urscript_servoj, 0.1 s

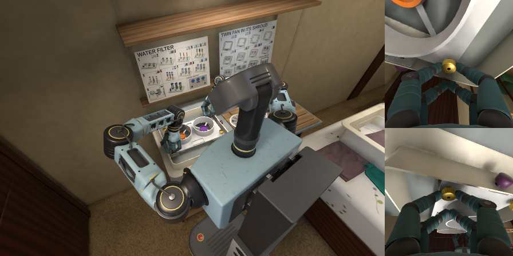R joints 76 57 -82 81 -69 76 15, 523 -247 74, -4 48 -88, -100 -8 0, 17, tips 18 -17 131, 19 16 131, -19 7 127, -19 -5 127. L joints 100 15 -111 94 -82 89 -93, 429 74 71, -6 30 -95, -98 -19 0, 17, tips 18 17 130, 19 -17 131, -19 -7 127, -19 5 127. Torso joints 649. Base. Camera -133 283 828, 59 -37 -72, -58 -81 -6
servoj([1.3304, 0.9863, -1.4369, 1.4076, -1.2055, 1.3322, 0.2583]) # right
rq_move(215) # right
set_thumb([0.018, -0.017, 0.131]) # right
set_index([0.019, 0.016, 0.131]) # right
set_middle([-0.019, 0.007, 0.127]) # right
set_ring([-0.019, -0.005, 0.127]) # right
servoj([1.7530, 0.2596, -1.9415, 1.6401, -1.4330, 1.5533, -1.6237]) # left
rq_move(215) # left
set_thumb([0.018, 0.017, 0.130]) # left
set_index([0.019, -0.017, 0.131]) # left
set_middle([-0.019, -0.007, 0.127]) # left
set_ring([-0.019, 0.005, 0.127]) # left
set_torso([0.649])
set_base([0.000, 0.000, 0.0000])

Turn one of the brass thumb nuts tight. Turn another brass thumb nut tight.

servoj([1.3671, 1.1101, -1.5040, 1.6589, -1.3979, 1.0915, 0.9161]) # right
rq_move(249) # right
set_thumb([0.019, -0.004, 0.126]) # right
set_index([0.019, -0.004, 0.121]) # right
set_middle([-0.019, -0.002, 0.123]) # right
set_ring([-0.019, 0.004, 0.122]) # right
servoj([1.7941, 0.3035, -1.9678, 1.7767, -1.5777, 1.4551, -2.1156]) # left
rq_move(249) # left
set_thumb([0.019, 0.002, 0.125]) # left
set_index([0.019, 0.006, 0.121]) # left
set_middle([-0.019, 0.002, 0.123]) # left
set_ring([-0.019, -0.004, 0.122]) # left
